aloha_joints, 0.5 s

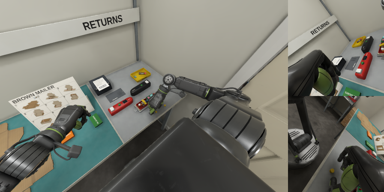R joints -9 62 -5 109 97 -79 -82, 293 -315 15, -1 2 -100, -10 100 2, 29, tips 16 17 107, 16 77 108, 7 43 74, -10 40 66, -21 39 60. L joints 45 45 -62 136 23 -52 44, 406 14 180, 33 -35 -88, -63 61 -48, 0, tips 21 -44 80, 17 -47 124, 6 -44 74, -10 -40 66, -22 -38 60. Torso joints 450. Base. Head -39 52. Camera 81 -49 593, 49 -39 -78, -62 -78 0
[0.782, 0.791, -1.084, 2.374, 0.401, -0.914, 0.767, 0.00, 0.021, -0.044, 0.080, 0.017, -0.047, 0.124, 0.006, -0.044, 0.074, -0.010, -0.040, 0.066, -0.022, -0.038, 0.060, -0.150, 1.084, -0.087, 1.898, 1.697, -1.380, -1.424, 0.30, 0.016, 0.017, 0.107, 0.016, 0.077, 0.108, 0.007, 0.043, 0.074, -0.010, 0.040, 0.066, -0.021, 0.039, 0.060, 0.450, 0.000, 0.000, 0.000, -0.673, 0.900]

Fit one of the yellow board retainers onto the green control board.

[0.782, 0.791, -1.084, 2.374, 0.401, -0.914, 0.767, 0.00, 0.021, -0.044, 0.081, 0.017, -0.048, 0.125, 0.006, -0.043, 0.074, -0.010, -0.040, 0.066, -0.022, -0.039, 0.061, -0.149, 1.062, -0.110, 1.874, 1.673, -1.367, -1.447, 0.21, 0.016, 0.023, 0.106, 0.017, 0.070, 0.107, 0.006, 0.043, 0.074, -0.011, 0.040, 0.066, -0.020, 0.039, 0.060, 0.450, 0.000, 0.000, 0.000, -0.672, 0.900]
